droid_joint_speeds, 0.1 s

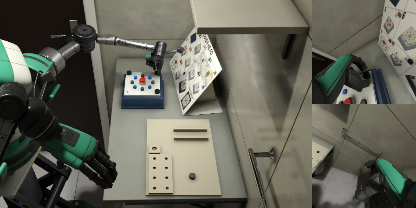R joints 128 50 -61 85 -95 115 -146, 439 -271 547, 0 0 -100, 100 0 0, 96, tips 15 -12 123, 21 106 124, 4 106 125, -13 107 122, -28 104 102. L joints 100 77 -105 73 59 -94 113, 421 660 98, 1 1 -100, 43 -90 -1, 33, tips 15 -23 125, 24 -71 125, 7 -71 125, -10 -40 66, -21 -40 59. Torso joints 268. Base. Camera 665 -671 1154, -13 71 -69, 98 19 1

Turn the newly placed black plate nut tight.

[0.00, 0.00, 0.00, 0.00, 0.00, 0.00, 0.00, 0.00, 0.000, 0.000, 0.000, 0.000, 0.000, 0.000, 0.000, 0.000, 0.000, 0.000, 0.000, 0.000, 0.000, 0.000, 0.000, -0.35, -0.93, 0.25, -1.77, 0.61, -0.67, 0.88, 0.66, 0.000, 0.000, 0.000, 0.000, 0.000, 0.000, 0.000, 0.000, 0.000, 0.000, 0.000, 0.000, 0.000, 0.000, 0.000, 0.000, 0.000, 0.000, 0.00]
